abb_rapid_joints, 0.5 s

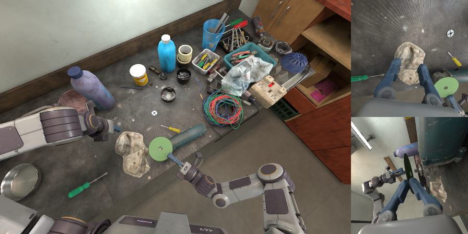R joints 54 29 44 118 -67 8 -57, 265 33 95, 53 85 4, 2 4 -100, 0. L joints 147 50 37 131 64 -11 -5, 333 276 173, 18 5 -98, 26 -97 0, 36. Torso joints 476. Base. Camera 216 6 690, 36 4 -93, 11 -99 0
T_ROB_R: MoveAbsJ [53.6,28.9,44.4,118.4,-67.2,8.2,-57.3], vmax, fine, tool0;
T_ROB_R: g_MoveTo 0.1;
T_ROB_L: MoveAbsJ [146.6,50.0,36.9,131.1,64.0,-10.8,-5.0], vmax, fine, tool0;
T_ROB_L: g_MoveTo 36.0;
Set_torso [475.7];
Set_base [0.0,0.0,0.0];

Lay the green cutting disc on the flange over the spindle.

T_ROB_R: MoveAbsJ [53.5,28.8,44.4,117.2,-67.1,7.9,-56.3], vmax, fine, tool0;
T_ROB_R: g_MoveTo 0.3;
Set_base [0.0,-0.1,0.0];
